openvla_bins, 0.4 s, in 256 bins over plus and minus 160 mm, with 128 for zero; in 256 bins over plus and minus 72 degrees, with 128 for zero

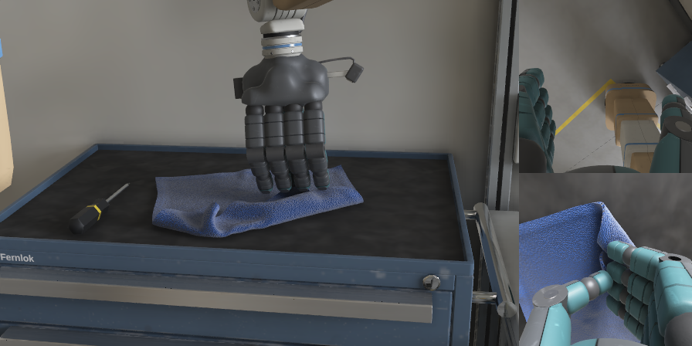R 52 3 1113, 10 98 17, -19 19 -96, 0, tips 0 -4 171, 43 13 180, 14 13 180, -14 13 180, -43 13 180. L -924 42 925, 3 95 32, 82 -20 53, 156, tips 0 97 180, 43 -93 183, 14 -93 183, -14 -93 183, -43 -93 183. Camera 407, -3 -95 -32

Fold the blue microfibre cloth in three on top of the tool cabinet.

128 131 129 133 127 122 28 128 118 133 128 132 130 128 132 130 128 132 130 128 132 130 128 128 128 128 128 128 255 128 128 128 128 128 128 128 128 128 128 128 128 128 128 128
